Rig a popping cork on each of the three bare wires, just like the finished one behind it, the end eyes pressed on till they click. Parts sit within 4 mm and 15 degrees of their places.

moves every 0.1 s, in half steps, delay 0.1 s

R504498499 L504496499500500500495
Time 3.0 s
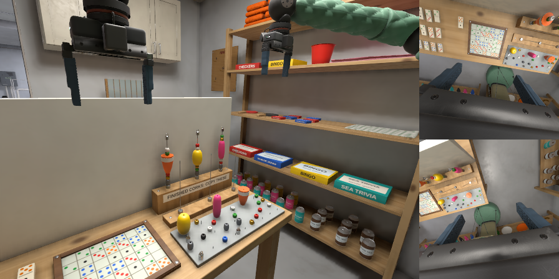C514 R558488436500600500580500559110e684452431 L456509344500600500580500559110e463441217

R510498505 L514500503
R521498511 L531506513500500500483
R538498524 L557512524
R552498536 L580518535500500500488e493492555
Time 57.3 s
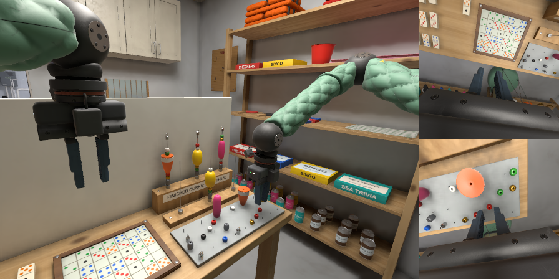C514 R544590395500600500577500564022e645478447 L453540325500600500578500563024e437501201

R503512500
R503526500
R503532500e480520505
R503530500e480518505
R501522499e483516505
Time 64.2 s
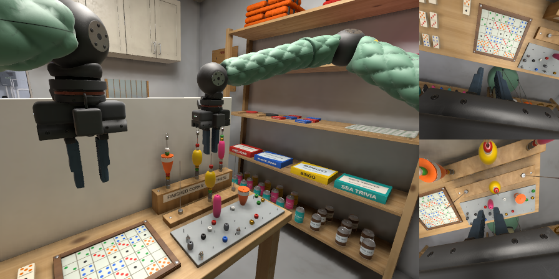C514 R501549391500600500581500559019e615459431 L453540325500600500578500563024e437501201

R493530385499516501500e431492463
R494538389499516501500
R493548398499516501500
R493560401500518500500
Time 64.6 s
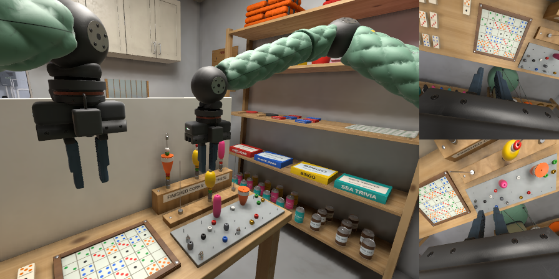C514 R499558366500600500588500547019e603457423 L453540325500600500578500563024e437501201

R494572411500518500500e417514459
R495582420500516500500e418520461
R497582440499514501500e428530471
R501578459499512501500
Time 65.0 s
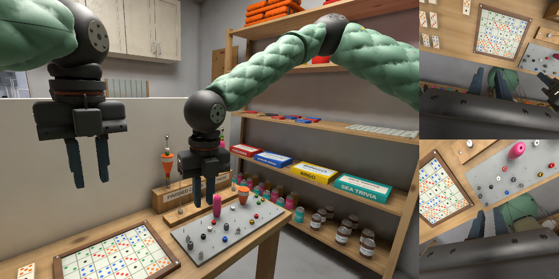C514 R497574350501600500593499537019e588459415 L452540325500600500578500563024e437501202

R502564482499508501500
R503554492500504500500
R502536496
R502520496
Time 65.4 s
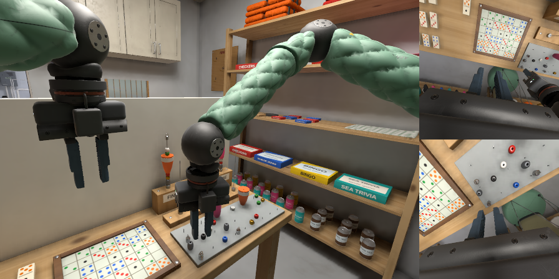C514 R497585347501600500594499533019e582464414 L453540326500600500578500563024e437501202

R501508499
hold
hold
hold
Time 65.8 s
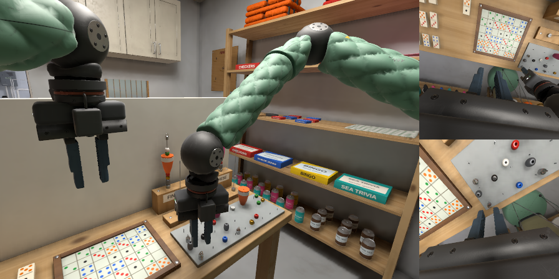C514 R497587347500600500594500533019e581465414 L453540325500600500578500563024e437501202

R506514500e486512497
R506530500
R504540499
R501538499
R503532500
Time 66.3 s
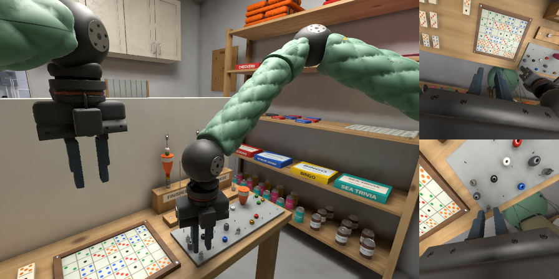C514 R498594347501600500594499533019e578468413 L453540325500600500578500563024e437501202

R503520500
R503506500
hold
hold
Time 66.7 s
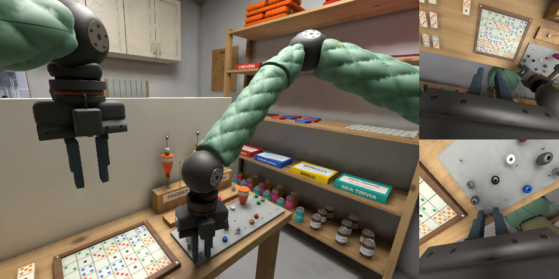C514 R498598347501600500594500533019e577470413 L453540325500600500578500563024e437501202

R503498500501500501481
hold
hold
R501496499
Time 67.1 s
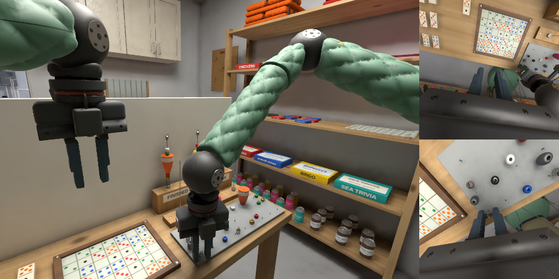C514 R498598347500600500594500533011e577469413 L453540325500600500578500563024e437501202

hold
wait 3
R503482500
R503464503
R505442514e522486510
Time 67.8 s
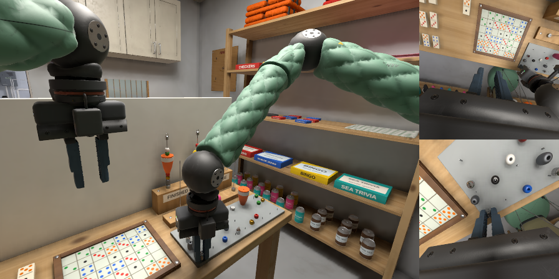C514 R498596347500600500594500533010e578468414 L453540325500600500578500563024e437501202

R506430530e536480516
R508418550e551478526
R508414566500498500500e561484534
R509414578e566486537
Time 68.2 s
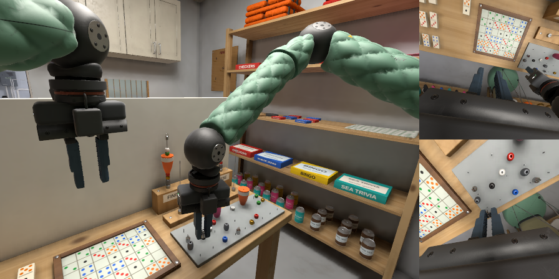C514 R498582354500600501594500533010e590461418 L453540325500600500578500563024e437501202

R510422580499498499500e561492534
R509422584500496500500e559492533
R509424587e558496531
R511428590500498500500e555500528
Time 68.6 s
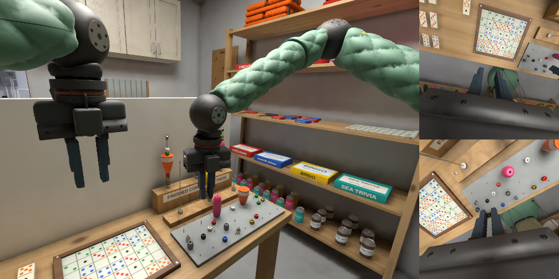C514 R500566371500600500593500536010e605458425 L453540325500600500578500563024e437501201

R511432590e550502525
R511434593500498500500e546504523
R510438591
R510448583
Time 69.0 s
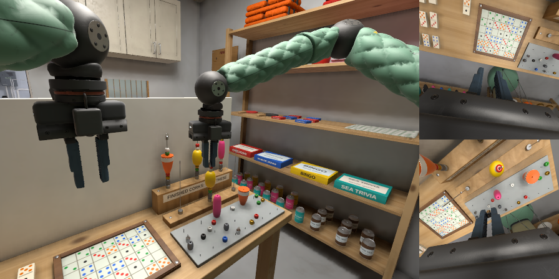C514 R502551392500600499593500537010e617457430 L453540325500600500578500563024e437501201

R508458571501498499500
R509472557
R506484546e504510507
R506500524501500501500
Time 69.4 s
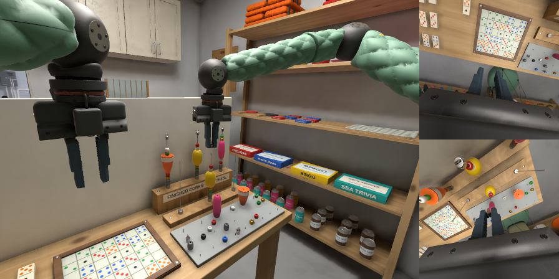C514 R503545404501600500593500538010e623458433 L453540325500600500578500563024e437501201

R502508509
R503508500
hold
hold
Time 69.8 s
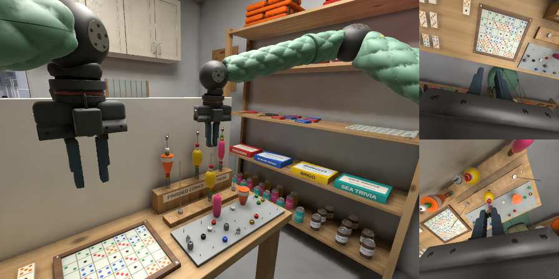C514 R503547406500600500593500538010e623459433 L453540325500600500578500563024e437501201

hold
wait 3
R501512499
R501526499
R501528499
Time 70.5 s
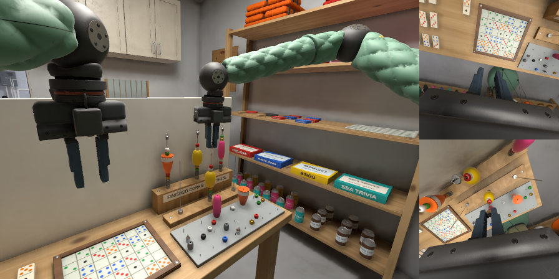C514 R503549406500600500593500538010e622460434 L453540325500600500578500563024e437501201

R503520500
R504514499
R504514499
hold
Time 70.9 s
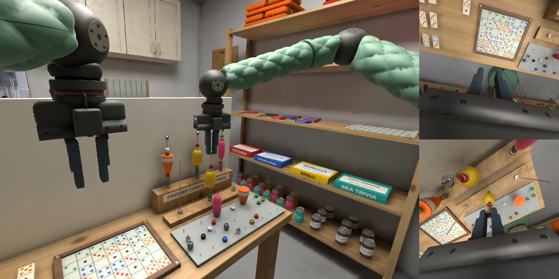C514 R503553406500600500593500538010e622462434 L453540325500600500578500563024e437501201

R503502500
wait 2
R503510500e483508499
R503518500
R503520500
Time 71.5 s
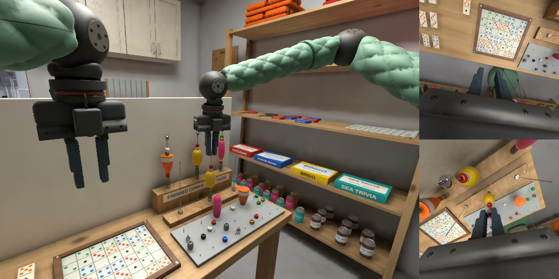C514 R503554406500600500593500538011e621461434 L453540325500600500578500563024e437501201

hold
hold
hold
hold
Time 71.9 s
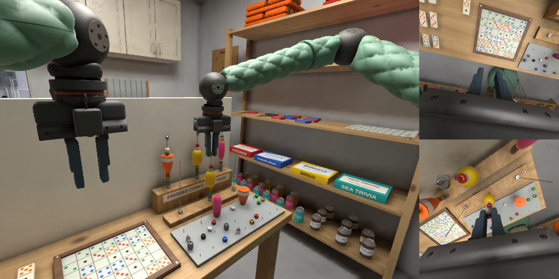C514 R503554406500600500593500538011e621462434 L453540325500600500578500563024e437501201

R501502499
R501494499
R501492499
hold
hold
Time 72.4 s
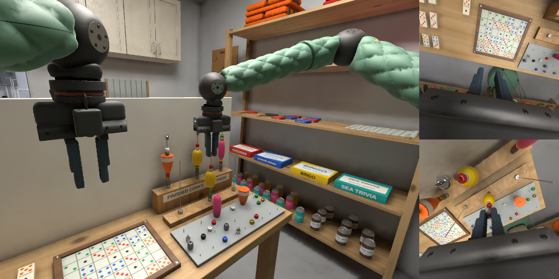C514 R503554406501600500593499538011e621462434 L452540326500600500578500563024e437501201

R501492499500500500510
hold
hold
R503492500500500503500
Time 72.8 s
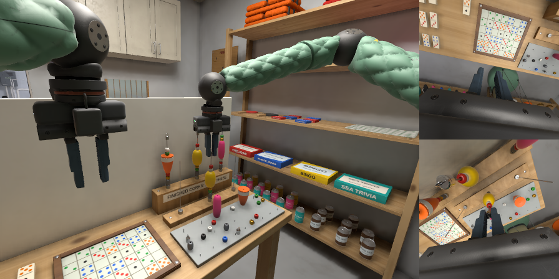C514 R503554406501600500593499538021e621462434 L453540325500600500578500563024e437501201

hold
hold
hold
hold
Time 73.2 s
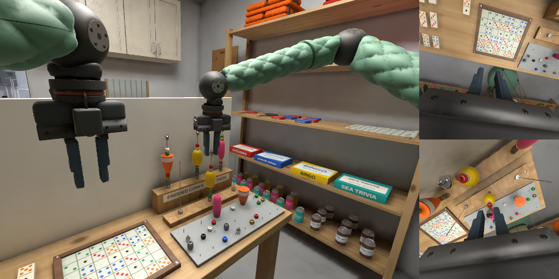C514 R503554406500600500593500538021e622462434 L453540325500600500578500563024e437501201

R503480497
R503462497
R506456492e493488490
R511470482500500500503
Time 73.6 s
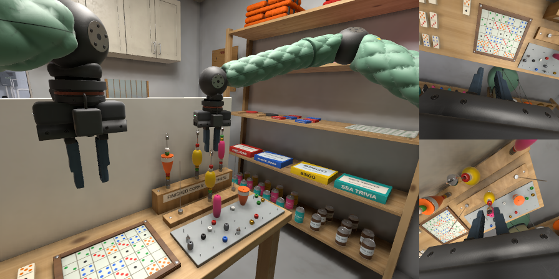C514 R503548405500600500593500538021e623460433 L453540325500600500578500563024e437501201

R517490460
R523512439500502500500
R528534423e475498490
R531552415500502500500e469500490
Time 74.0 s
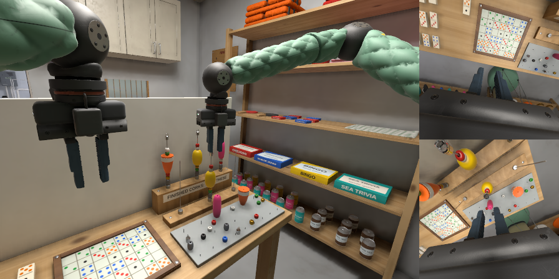C514 R507551395500600500593500537021e622457431 L453540325500600500578500563024e437501201

R532564417500504500500e462506491
R530574424e458516495
R527582432e451522496
R524588443499502501500e445532496
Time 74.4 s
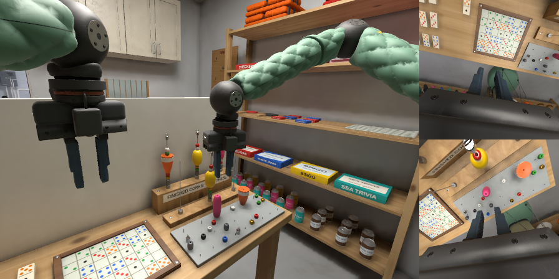C514 R512566379500600501594500535024e616457430 L453540325500600500578500563024e437501201

R518586457500504500500e448534499
R511576474e453536502
R508560485e462532502
R506546492e470530506
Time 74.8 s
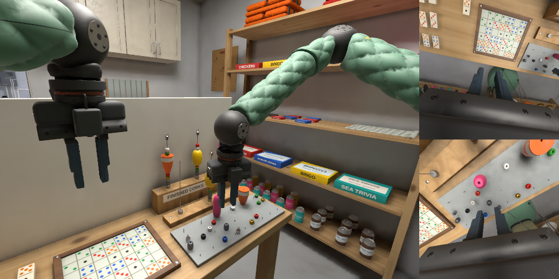C514 R514582372500600501594500533024e607462429 L452540325500600500578500563024e437501201

R504530496499500501500e477526505
R503520500
R503510500
hold
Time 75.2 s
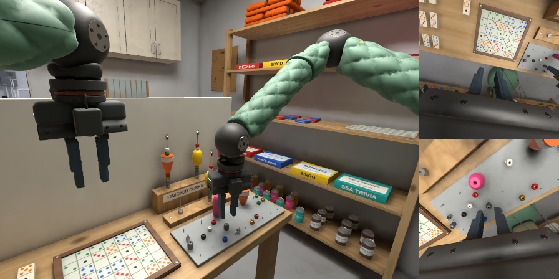C514 R515588372500600500594500533024e605465430 L453540325500600500578500563024e437501201

hold
hold
R501512499
R501528499
R501540499
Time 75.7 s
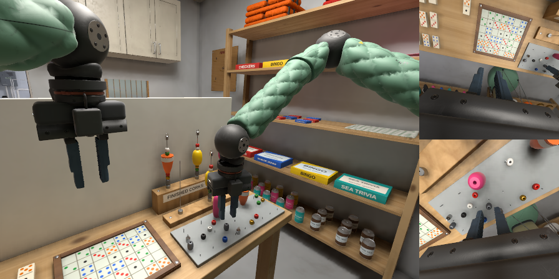C514 R515589372500600500594500533024e604467430 L453540325500600500578500563024e437501201

R500536500
R503528500e477522499
R503518500
hold
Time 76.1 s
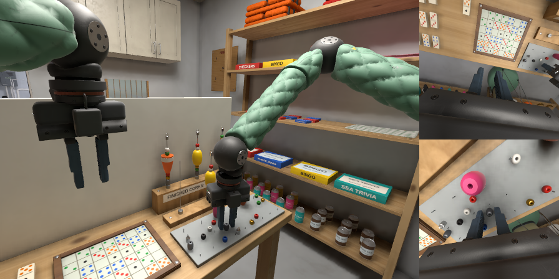C514 R514597372500600500594500533024e601470430 L453540325500600500578500563024e437501201

hold
R503498500
R503498500500500500476
hold
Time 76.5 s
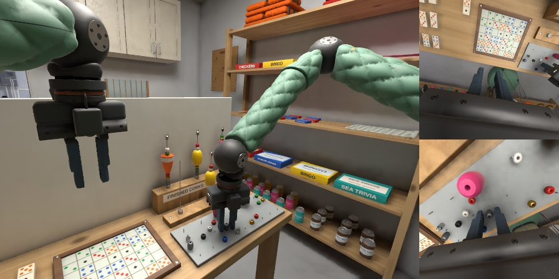C514 R514598372500600500594500534020e601470430 L453540325500600500578500563024e437501201

hold
hold
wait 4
R503482500
R501464499
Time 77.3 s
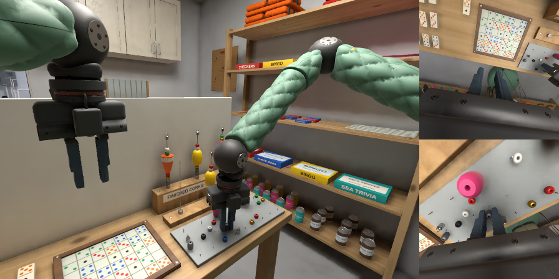C514 R514597372500600500594500534013e601470430 L453540325500600500578500563024e437501201

R496440501500496500500
R488424505500492500500e516480496
R477410513500488500500e516478496
R464400517500484500500e512482495
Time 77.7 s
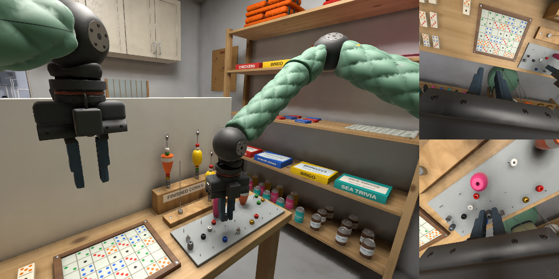C514 R512585373500600500593500537013e606464429 L453540325500600500578500563024e437501201

R454400520500482500500e503492497
R448404523500480500500e495496494
R444406527500480500500e486500494
R439412528500482500500e478502490
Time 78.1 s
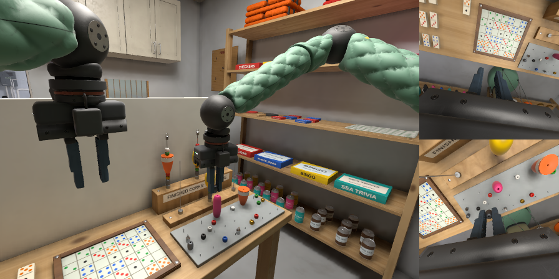C514 R502565377500600500587500549013e607461428 L453540325500600500578500563024e437501201

R436416528500482500500e471504489
R435422530501482501500e464508487
R439432525501484501500e461512487
R446446524501488501500e461512487
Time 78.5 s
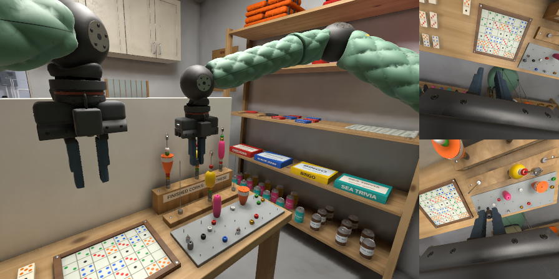C514 R489549383500600500580500560013e603460426 L453540325500600500578500563024e437501201

R457462521500492500500e462514488
R467480517e465516491
R481496509
R494508503
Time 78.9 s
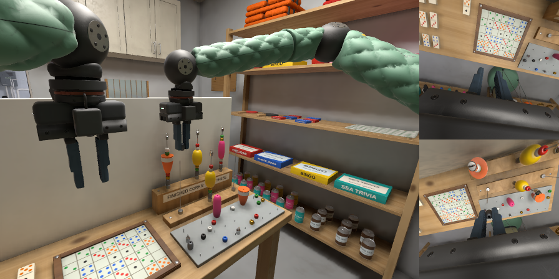C514 R480543387501600500577500563013e599461424 L453540325500600500578500563024e437501201

R503508500
R504502499
hold
hold
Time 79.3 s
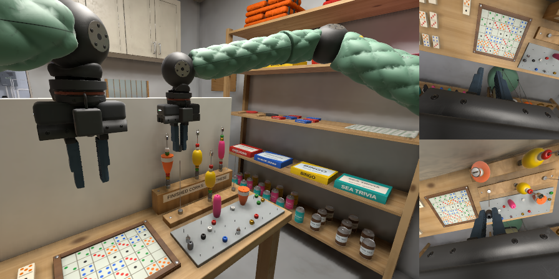C514 R480544387500600500577500563013e598462424 L453540325500600500578500563024e437501201

hold
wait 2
R503512500
R504528499
R506534500
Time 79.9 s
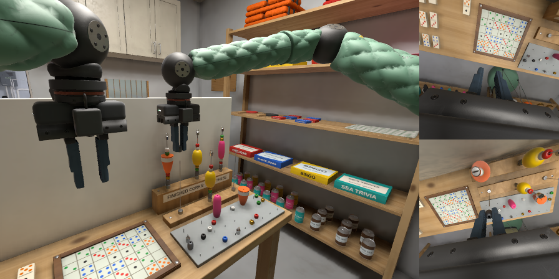C514 R479546387500600500577500563013e598463425 L453540325500600500578500563024e437501201

R504526502
R503520500e483516499
R501520499
R503532497
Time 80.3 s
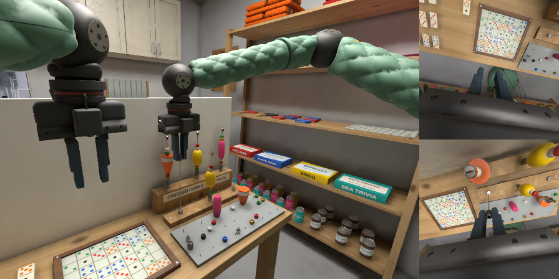C514 R480552387500600500577500563013e597465425 L453540325500600500578500563024e437501201

R503544500
R504548502
R503540500e480526502
R504522499
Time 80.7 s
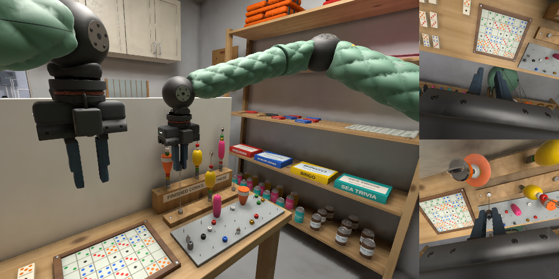C514 R480561387500600500577500563013e595470427 L453540325500600500578500563024e437501201

hold
hold
hold
R503496500500500500510
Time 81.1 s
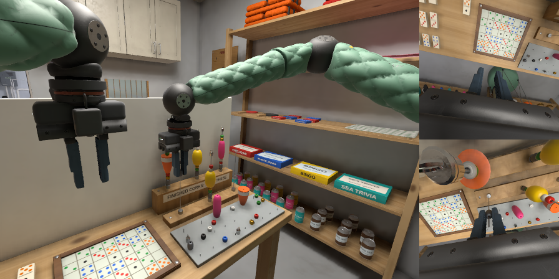C514 R480564387500600500577500563013e595470427 L453540325500600500578500563024e437501201

hold
hold
hold
hold
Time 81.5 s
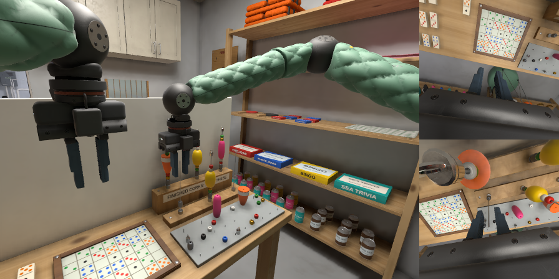C514 R480564387501600500577500563023e594470426 L453540325500600500578500563024e437501201

hold
hold
R501478499
R501456499
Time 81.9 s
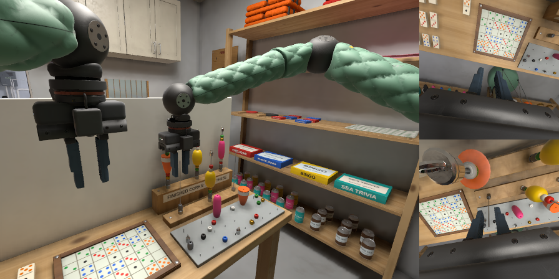C514 R480563387501600500577500563023e595469426 L453540325500600500578500563024e437501201

R503432500e503482492
R506424500e505478490
R514438498501496501500e507482493
R526460496500492500500
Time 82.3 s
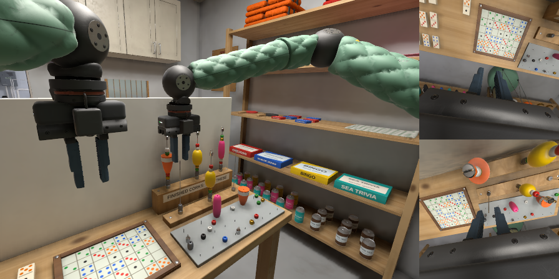C514 R481549387500600500577500564023e598463425 L453540325500600500578500563024e437501201

R543488494500484500500
R561508493500474500500
R575528491500466500500
R581540488500464500500e538526533
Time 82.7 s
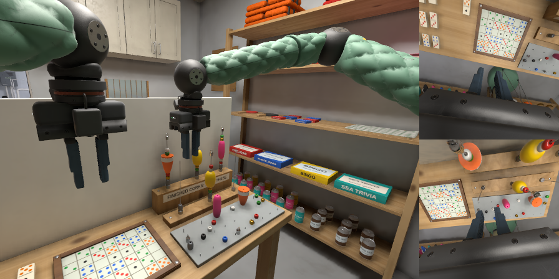C514 R491550386500600501565500576023e607464430 L453540325500600500578500563024e437501201

R580548487500462500500e535528533
R580550487500460500500e535532533
R578554488499460499500e534538534
R576556488499460499500e531538531
